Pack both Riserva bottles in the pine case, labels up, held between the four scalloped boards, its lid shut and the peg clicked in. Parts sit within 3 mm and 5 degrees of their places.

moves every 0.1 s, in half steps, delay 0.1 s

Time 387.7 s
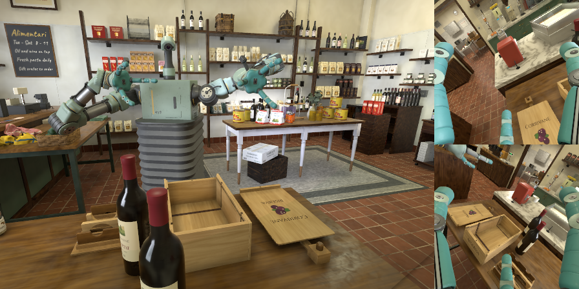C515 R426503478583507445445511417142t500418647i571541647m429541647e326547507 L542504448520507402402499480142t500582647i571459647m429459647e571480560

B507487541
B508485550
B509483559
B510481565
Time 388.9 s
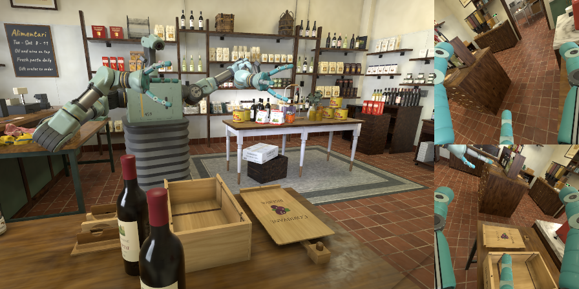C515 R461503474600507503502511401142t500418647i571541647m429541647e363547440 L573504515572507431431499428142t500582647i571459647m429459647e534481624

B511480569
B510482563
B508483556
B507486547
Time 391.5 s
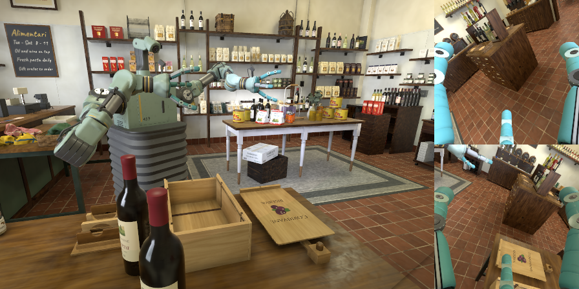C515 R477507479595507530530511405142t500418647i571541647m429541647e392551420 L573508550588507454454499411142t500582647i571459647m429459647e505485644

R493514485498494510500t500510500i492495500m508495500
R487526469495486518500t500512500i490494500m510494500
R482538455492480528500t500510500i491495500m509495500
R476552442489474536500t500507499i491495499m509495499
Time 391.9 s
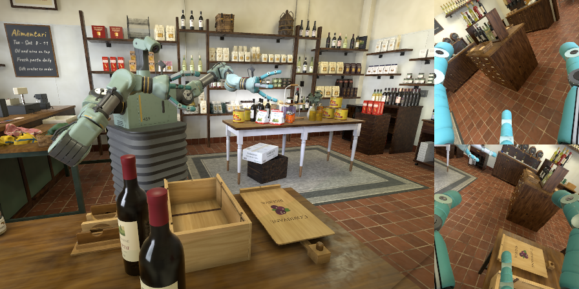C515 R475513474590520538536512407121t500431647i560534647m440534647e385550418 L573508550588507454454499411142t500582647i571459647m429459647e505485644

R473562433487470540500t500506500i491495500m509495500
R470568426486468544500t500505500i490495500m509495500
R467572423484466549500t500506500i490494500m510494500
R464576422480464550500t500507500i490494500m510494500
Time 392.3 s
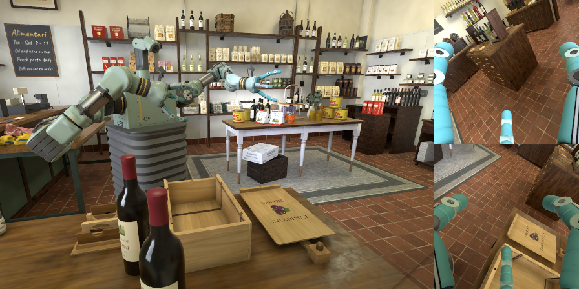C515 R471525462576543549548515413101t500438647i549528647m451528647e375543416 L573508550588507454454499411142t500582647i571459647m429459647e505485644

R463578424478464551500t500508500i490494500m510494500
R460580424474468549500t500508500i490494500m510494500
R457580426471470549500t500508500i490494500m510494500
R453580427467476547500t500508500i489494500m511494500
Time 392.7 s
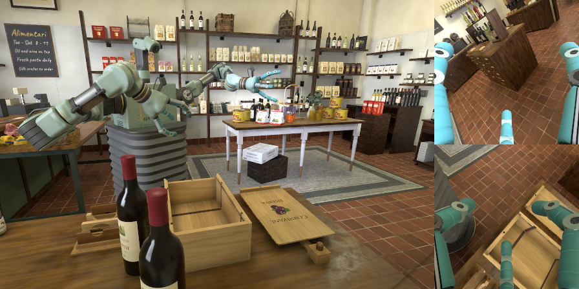C515 R464540449548569554559520422076t500448647i537521647m463521647e374534414 L573508550588507454454499411142t500582647i571459647m429459647e505485644

R448580431466480546500t500510500i489494500m511494500
R440578438462488544500t500512500i489494500m511494500
R433578444458494540500t500512500i490494500m510494500
R427576452454506535500t500512500i495497500m505497500
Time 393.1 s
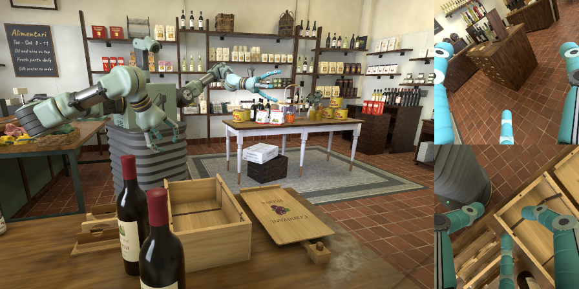C515 R452557436520591537560518422044t500464647i523513647m477513647e374526414 L573508550588507454454499411142t500582647i571459647m429459647e505485644

R419574459453516531500t500513500i496498500m504498500
R413572467453528525500t500504500i497498499m503499499
R408572474453536519500t500507497i488493495m512493495
R411576477461540516500t500504500i499500500m501499500
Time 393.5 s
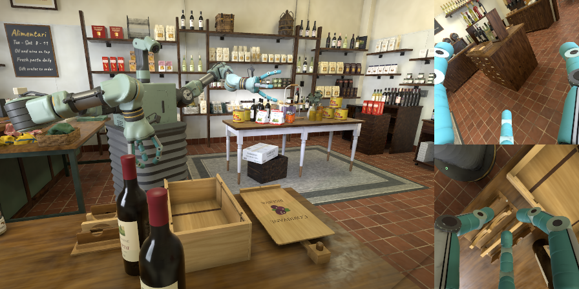C515 R437570429509599507544503410025t500474645i515509645m484509645e364524414 L573508550588507454454499411142t500582647i571459647m429459647e505485644

R415580476470540511500t500507498i494496497m506496497e440534510
R427586468481534509500t500513495i487493493m513493493
R437590462491526508500t500500501i502501500m498501500
R451588456501514507500i509505504m491505504
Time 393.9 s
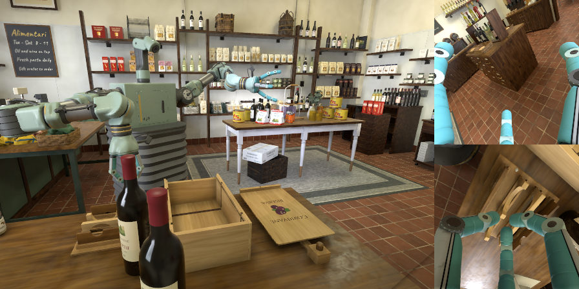C515 R425584424504600495527494404010t500483643i509505641m491505641e354530416 L573508550588507454454499411142t500582647i571459647m429459647e505485644

R461582455507506508500
R473564463508500506500
R483542475505498503500
R492520488
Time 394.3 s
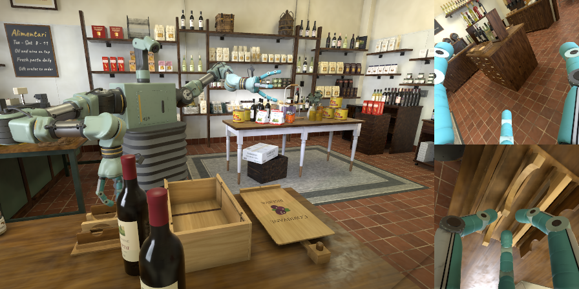C515 R420596417500600499525499403030t500477647i520511646m480511646e350534417 L573508550588507454454499411142t500582647i571459647m429459647e505485644

R496506495
hold
hold
R498498501
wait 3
R498496504
hold
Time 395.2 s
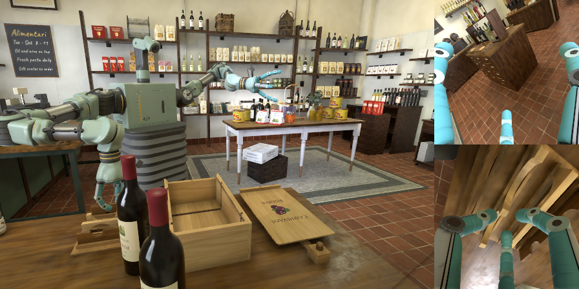C515 R420597417500600499525499403030t500477647i520511646m480512646e349535417 L573508550588507454454499411142t500582647i571459647m429459647e505485644

R498496501
hold
hold
R498504501503500500500
R500512500
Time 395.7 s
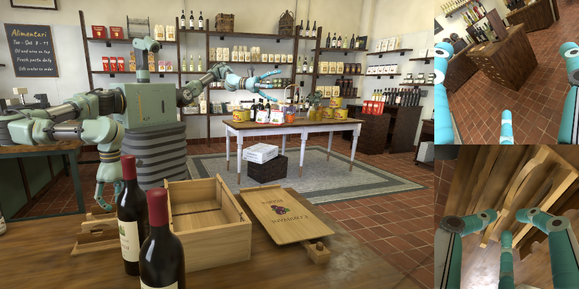C515 R420597417500600500525500403030t500477647i520511646m480512646e349535417 L573508550588507454454499411142t500582647i571459647m429459647e505485644

R501526502
R501538502
R501544502
R500542500t500504500i497498500m503498500
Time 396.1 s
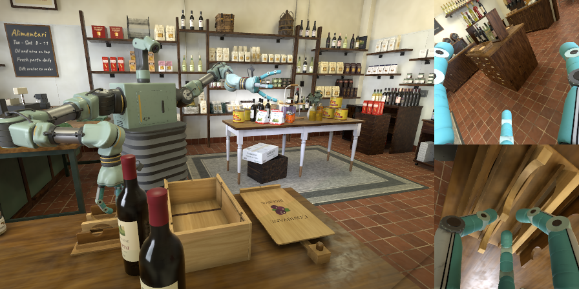C515 R420603417500600501526501403030t500477647i520511647m480512646e350538418 L573508550588507454454499411142t500582647i571459647m429459647e505485644

R498532501t500505500i496498500m504498500
R498520501t500505500i496498500m504498500
R498510501t500505500i496498500m504498500
Rt500505500i496497500m504498500
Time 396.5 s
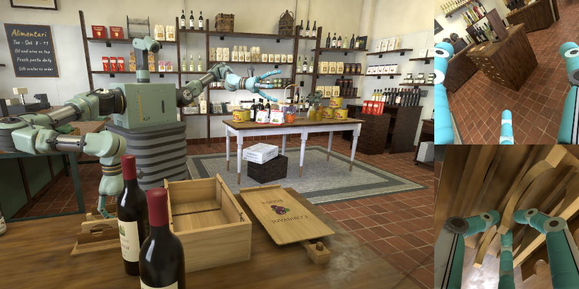C515 R420608417500600501525501403022t500482647i516510647m483510647e350540418 L573508550588507454454499411142t500582647i571459647m429459647e505485644

Rt500503500i496497500m504497500
Rt500503498i497498498m503498498
Rt500509495i491494494m509494494
Rt500515492i485491490m515491490
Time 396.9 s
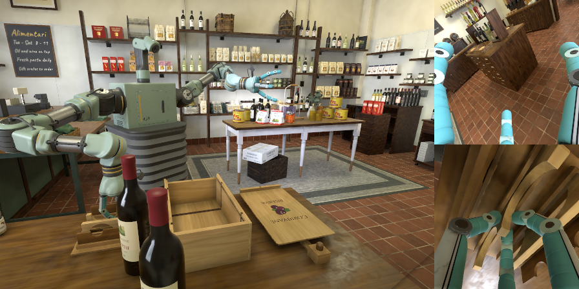C515 R420608417500600501525501403014t500484647i512508645m488508645e350540418 L573508550588507454454499411142t500582647i571459647m429459647e505485644

Rt500517492i485490491m514490491
Rt500517492i491490494m509490494
R500490500t500516492i494490495m506490495
R499480498m505490495
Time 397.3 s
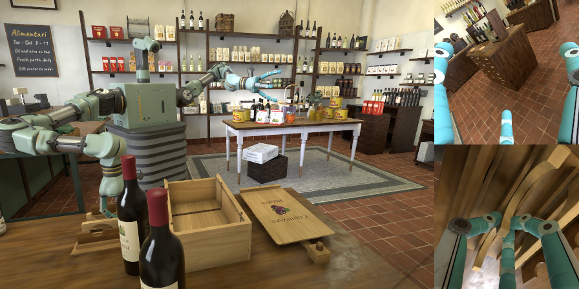C515 R420608417500600501525501403007t500484647i506507643m493507643e350540418 L573508550588507454454499411142t500582647i571459647m429459647e505485644

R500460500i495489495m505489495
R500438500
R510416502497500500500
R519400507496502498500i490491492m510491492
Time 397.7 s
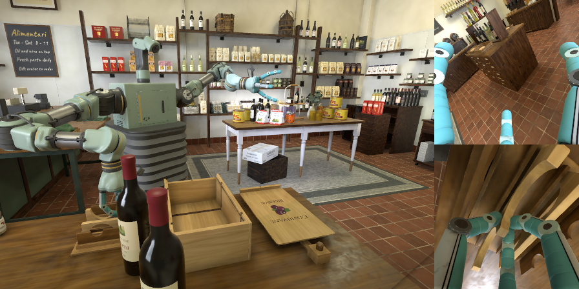C515 R421599417500600500525500403007t500484647i507507643m493507643e350536417 L573508550588507454454499411142t500582647i571459647m429459647e505485643

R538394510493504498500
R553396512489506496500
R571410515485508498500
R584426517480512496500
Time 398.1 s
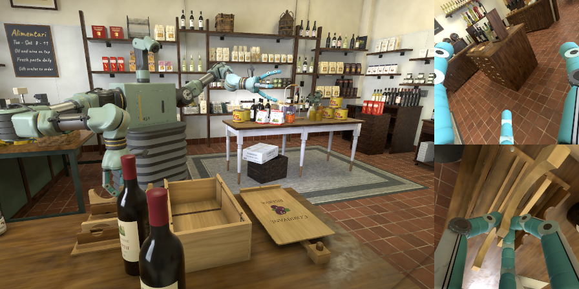C515 R428584418502600495523495403007t500484647i506507643m494507643e359528415 L573508550588507454454499411142t500582647i571459647m429459647e505485643

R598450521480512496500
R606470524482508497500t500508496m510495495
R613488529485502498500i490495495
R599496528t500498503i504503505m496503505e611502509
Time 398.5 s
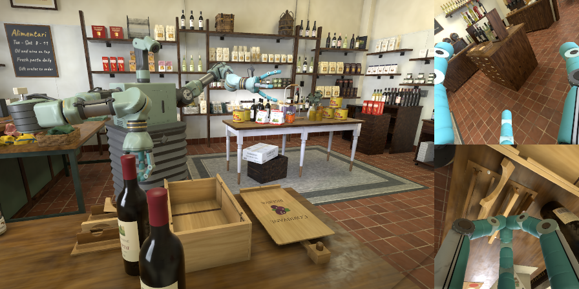C515 R445575421502599484517484403000t500492643i506503642m494503642e378524414 L573508550588507454454499411142t500582647i571459647m429459647e505485643

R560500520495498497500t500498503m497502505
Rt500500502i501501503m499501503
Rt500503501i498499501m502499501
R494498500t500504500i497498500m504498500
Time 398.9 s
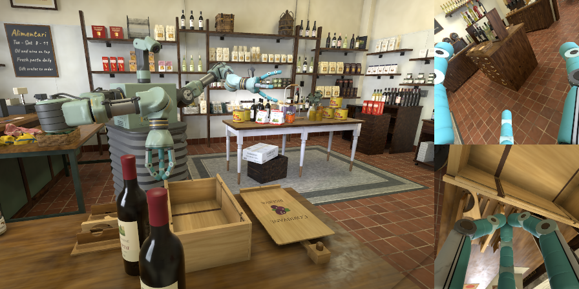C515 R456575424504598481518480404002t500491646i508505646m492505646e386525414 L573508550588507454454499411142t500582647i571459647m429459647e505485644

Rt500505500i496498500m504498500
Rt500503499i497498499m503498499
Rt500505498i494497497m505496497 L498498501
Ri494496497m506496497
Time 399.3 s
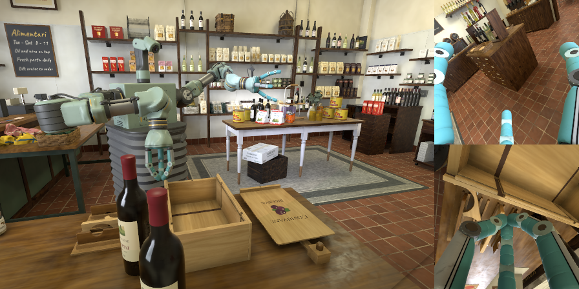C515 R456575424504598481518480404000t500493647i507504647m493504647e386525414 L573508550588507454454499411142t500582647i571459647m429459647e505485644

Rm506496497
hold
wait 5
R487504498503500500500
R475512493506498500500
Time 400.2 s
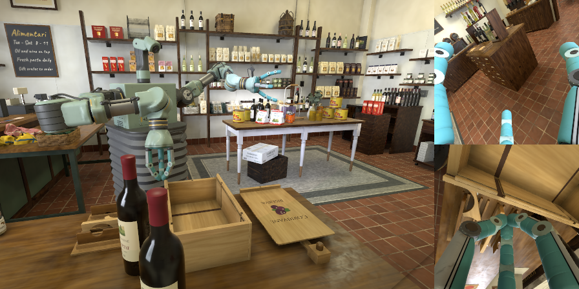C515 R456576424504598481518480404000t500493647i507504647m494504647e386525414 L573508550588507454454499411142t500582647i571459647m429459647e505485644

R453528485513496502500
R434542476517492504500
R417558472521492506500i495497497m505497497
R413566470521490506500
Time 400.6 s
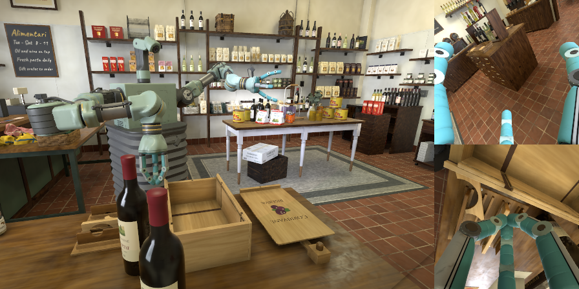C515 R448581421503599488521488403000t500493647i507504647m494504647e375529414 L573508550588507454454499411142t500582647i571459647m429459647e505485644

R426572477520492504500
R447574482514494504500
R471574491
R486570496
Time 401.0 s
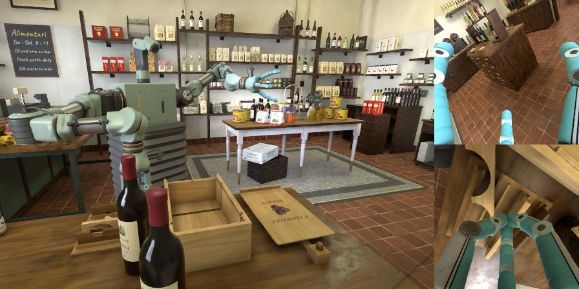C515 R436594417500600499525499403000t500493647i507504647m493504647e365536415 L573508550588507454454499411142t500582647i571459647m429459647e505485644

R494560500
R498550501
R497540500
R496532501
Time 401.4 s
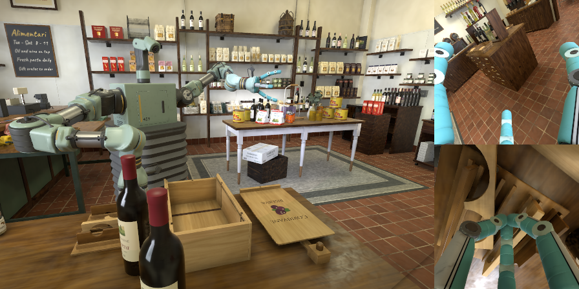C515 R435605417500600500526500403000t500493647i507504647m493504647e365541415 L573508550588507454454499411142t500582647i571459647m429459647e505485644

R490518498
R485508498
R478502496e480510504
R472500495e474506504
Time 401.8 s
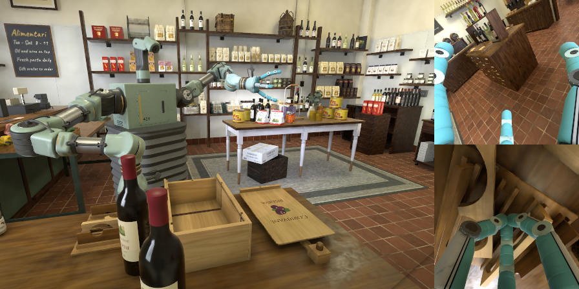C515 R433608417500600500526500403000t500493647i507504647m493504647e363542416 L573508550588507454454499411142t500582647i571459647m429459647e505485644

R468500494t500504498m505498497
R467498492i495497497
R471496494
R475494493502498499500t500503498i495497497
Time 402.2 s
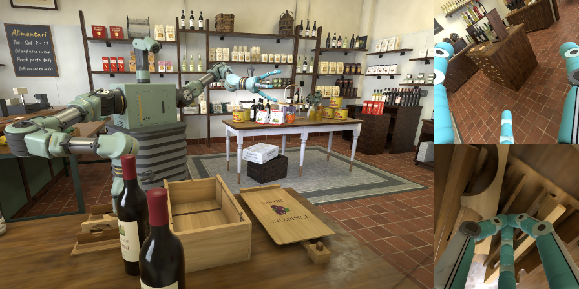C515 R428608415500600500526500403000t500494647i507504647m493505647e358542417 L573508550588507454454499411142t500582647i571459647m429459647e505485644

R483484496502496499500
R487476498500492500500
R487468503500488500500t500499498i499500498m501500498
R484466506500484500500t500492499i506504499m494504499
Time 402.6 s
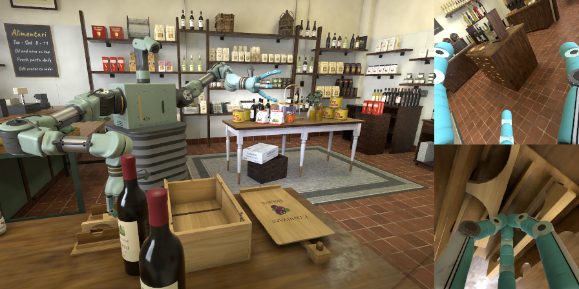C515 R425606415500600500529500404000t500493647i507504647m493505647e355540417 L573508550588507454454499411142t500582647i571459647m429459647e505485644

R478470508500482500500t500487500i510506500m489506500
R475476511500482500500i510506501
R478484511500484500500
R484490506500490500500i503501500
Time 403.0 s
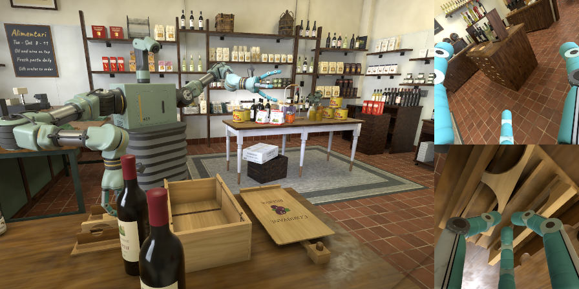C515 R422601416500600500539500408022t500481646i516510647m484510647e351537417 L573508550588507454454499411142t500582647i571459647m429459647e505485644

R491494502
R496496501m500499500
hold
hold
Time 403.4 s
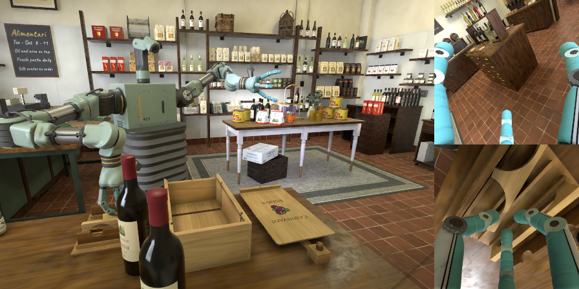C515 R421601417500600500541500409024t500480646i517510646m483510647e350536417 L573508550588507454454499411142t500582647i571459647m429459647e505485643

R498502501500498500500t500501500
R498506501
R501514502500496500500
R501518502500496500500
R501524502500496500500
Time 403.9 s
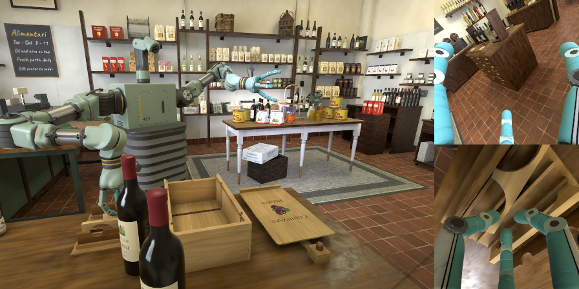C515 R421603417500600500543500410024t500481646i517510646m483510647e351537417 L573508550588507454454499411142t500582647i571459647m429459647e505485644

R498526501500496500500
R498526501
R498520501t500504500i497498500m504498500
R498514501t500505500i496498500m505498500
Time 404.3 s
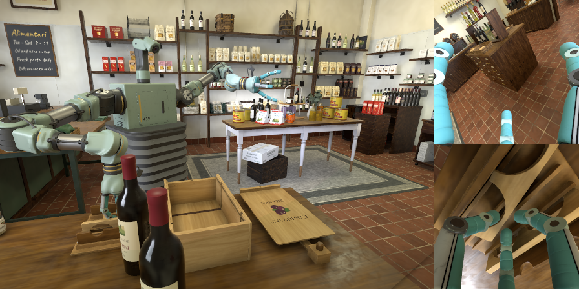C515 R421608417500600500545500411022t500482646i517510646m483509647e351539418 L573508550588507454454499411142t500582647i571459647m429459647e505485644

R497508500t500505500i496498500m505497500
Rt500505500i496497500m505497500
Rt500505500i496497500m505497500
Rt500499500i496497500m505497499
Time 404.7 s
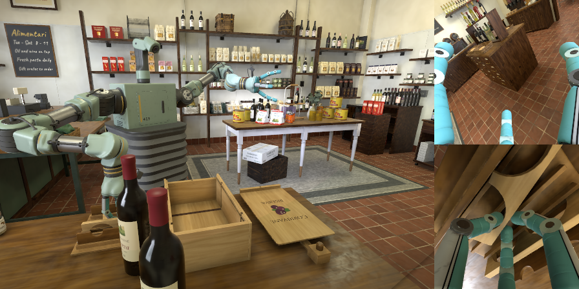C515 R421608417500600500545500411012t500487647i513507647m488508648e351540418 L573508550588507454454499411142t500582647i571459647m429459647e505485644

Rt500503498i497498498m505496497
Rt500508495i491495494m510493493
Rt500514493i487492491m514490490
Rt500514493i488491492m513489490
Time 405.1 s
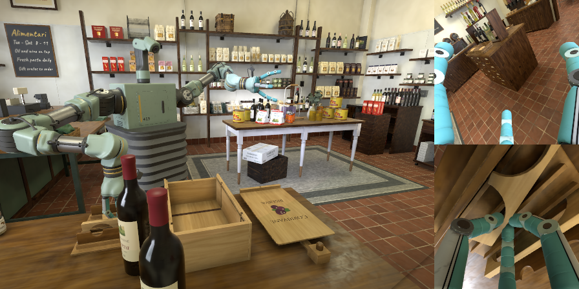C515 R421609416500600500545500411005t500488646i507507644m493507645e351540418 L573508550588507454454499411142t500582647i571459647m429459647e505485643

Ri492491494m511488492
Rm510488492
Rt500512494
Ri493491494m508488492
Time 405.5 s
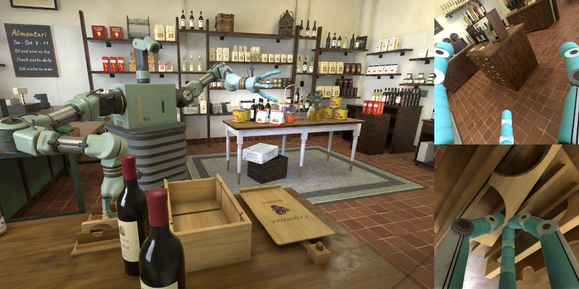C515 R421609417500600500545500411004t500488646i507506644m494506645e351540418 L573508550588507454454499411142t500582647i571459647m429459647e505485644

hold
R498494501
R498490501i493490495m508488493
R497482500
R496474498
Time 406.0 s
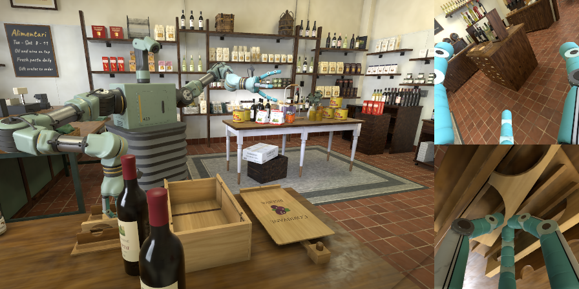C515 R421608417500600500545500411003t500488646i507505644m494506645e351539418 L573508550588507454454499411142t500582647i571459647m429459647e505485644

R495460497i494490495m507488493
R495448497
R492438497
R490432498t500514493i495490495m506488494
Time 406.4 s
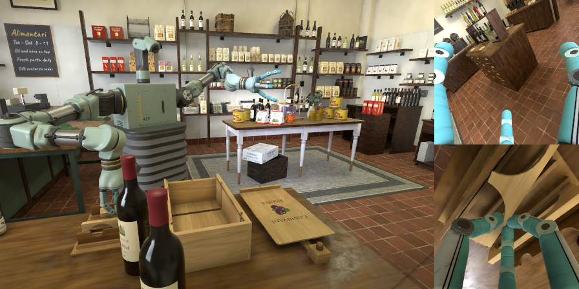C515 R420600416500600500545500411003t500487646i507505644m494505645e350535417 L573508550588507454454499411142t500582647i571459647m429459647e505485644

R489432496
R490438498
R492452499
R494468500t500515492i496490496m505488494
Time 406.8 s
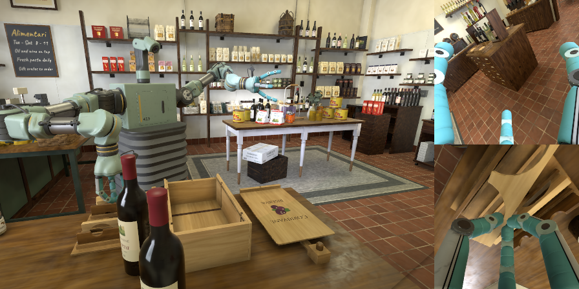C515 R419589415500600500545500411004t500487646i507505644m494505645e348530417 L573508550588507454454499411142t500582647i571459647m429459647e505485644

R496482501
hold
hold
hold
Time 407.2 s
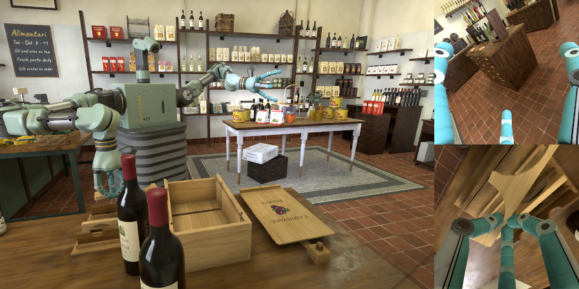C515 R418587415500600500545500411004t500487646i507505645m494505645e348529417 L573508550588507454454499411142t500582647i571459647m429459647e505485643

R499486498506504498500i497490496m504488495
R499472498510510494500
R503448497521522490500
R508428501528532486500
R522414507536542487500
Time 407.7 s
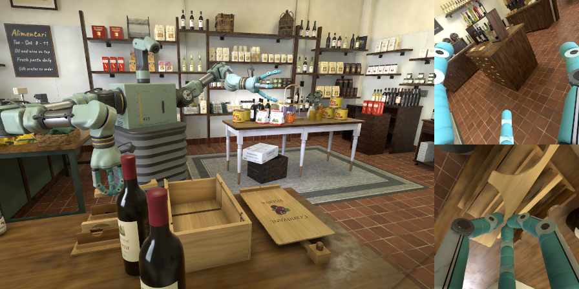C515 R419582415504600508538506408004t500487647i507505645m494505645e346528418 L573508550588507454454499411142t500582647i571459647m429459647e505485644

R537412518540548489500
R555422532544552493500
R569436543544554499500
R580452549544554502500
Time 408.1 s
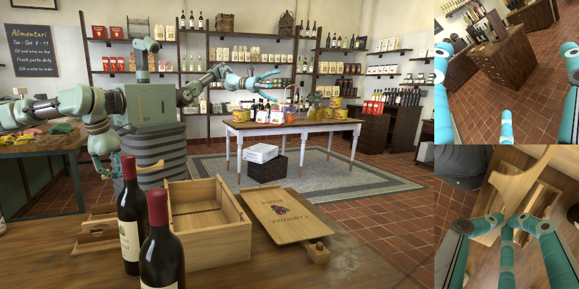C515 R426568419516595529511527404004t500487647i507505645m494505645e351527416 L573508550588507454454499411142t500582647i571459647m429459647e505485643

R586462553542556503500
R583472550542558503500t500516491i498489496
R576476545541558501500
R566480533540558497500
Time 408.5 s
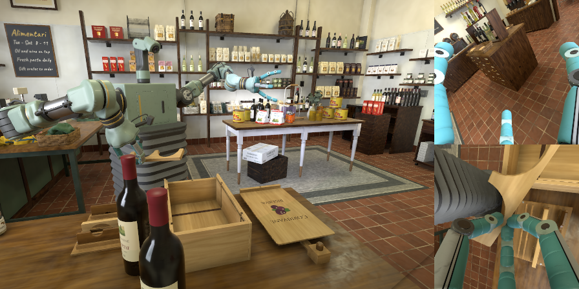C515 R443561429528584546475553419004t500487646i507505645m494505645e360532415 L573508550588507454454499411142t500582647i571459647m429459647e505485644

R557480522539558493500e505552506
R545482512536556490500e492554509
R535484507532550488500
R521486503524538487500
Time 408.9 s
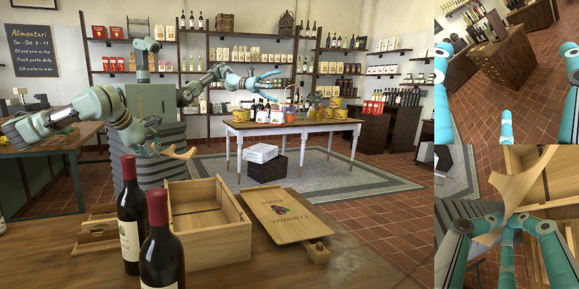C515 R452558432546573551457568441004t500487646i507505645m494505645e360540416 L573508550588507454454499411142t500582647i571459647m429459647e505485644

R513490502516524491500
R506492500509512495500
hold
R498498501500502497500
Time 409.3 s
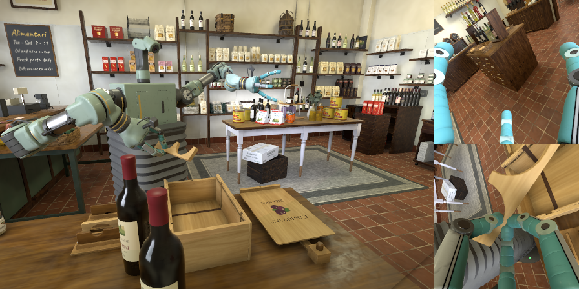C515 R455556432557565550453576455004t500487646i507505645m494505645e358543417 L573508550588507454454499411142t500582647i571459647m429459647e505485644

hold
hold
R497496500500500500500
hold
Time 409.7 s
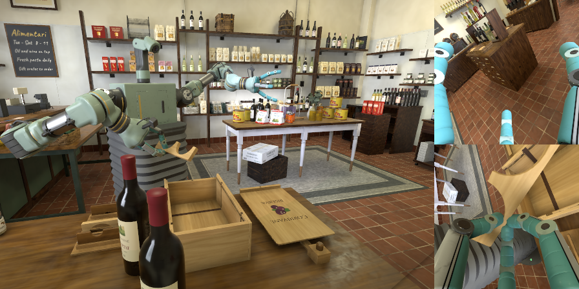C515 R455557432558565550453576455004t500487646i507505645m494505645e357544417 L573508550588507454454499411142t500582647i571459647m429459647e505485644

hold
R498498501 L498496501t500496500i496502500m504502500
L497494503t500488500i489506500m511506500
Lt500488500i490506500m510506500
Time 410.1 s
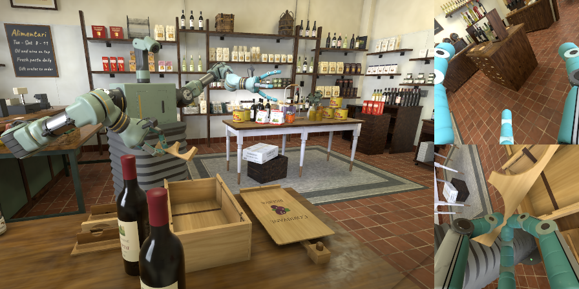C515 R455556432557565550453576455004t500487646i507505645m494505645e358544417 L573507550588507454454499411130t500573647i563463647m437463647e505484644

L497494503t500491500i491506500m509506500
Lt500494500i491506500m509506500
Lt500495500i490505500m510505500
Lt500495500i490505500m510505500
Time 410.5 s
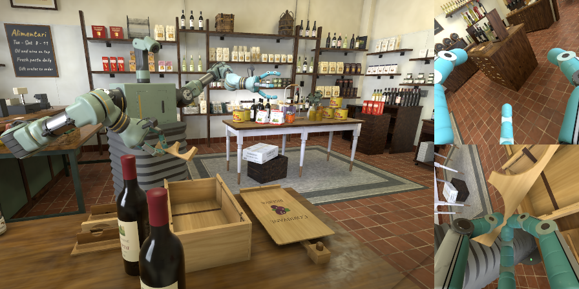C515 R455556432557565550453576455004t500487646i507505645m494505645e358544417 L573507550588507454454499411109t500565647i553470647m447470647e505484644

Lt500493500i490505500m510505500
Lt500492500i490506500m510506500
L496496501t500492500i490506500m510506500
L494494502t500492500i490506500m510506500
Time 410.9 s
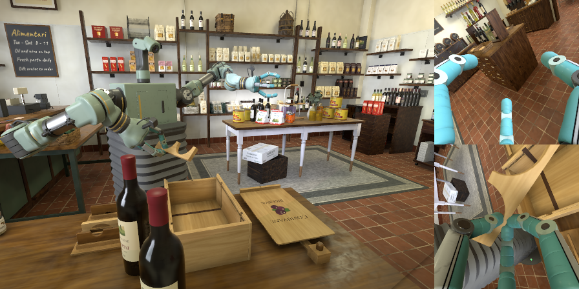C515 R455556432557565550453576455004t500487646i507505645m494505645e358544417 L573507550588507454454499411085t500556647i541476647m459476647e505484644

Lt500492500i490506500m510506500
Lt500491500i489506500m511506500
Lt500489500i489506500m511506500
Lt500488500i489507500m511507500
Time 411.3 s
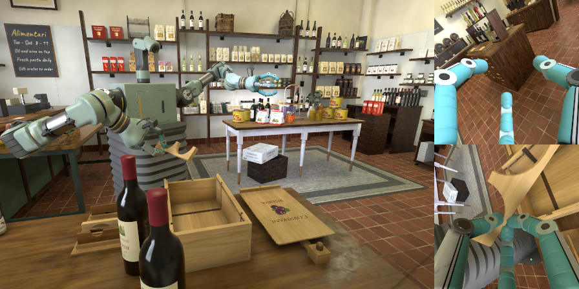C515 R455556432557565550453576455004t500487646i507505645m494505645e358544417 L573507550588507454454499411054t500543647i527484647m473484647e504484644

Lt500488500i495503500m505503500
Lt500487499i495503499m505503499
Lt500487500
Lt500493498i489506496m511506496
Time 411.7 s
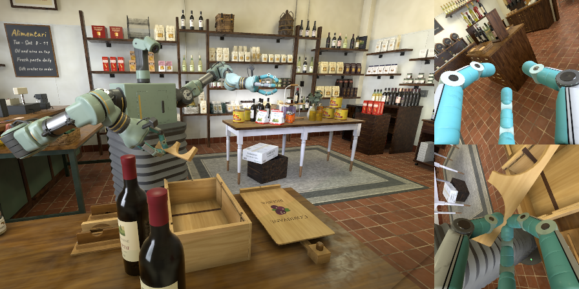C515 R455556432557565550453576455004t500487646i507505645m494505645e358544417 L573507550588507454454499411036t500528647i522487646m478487646e504484644

Lt500498500i499501500m501501500
L498498501497500500500t500494498i494503498m506503498
L500498500494502502500t500485494i486508492m514508492
L503498497487506503500t500499500i500500501m500500501
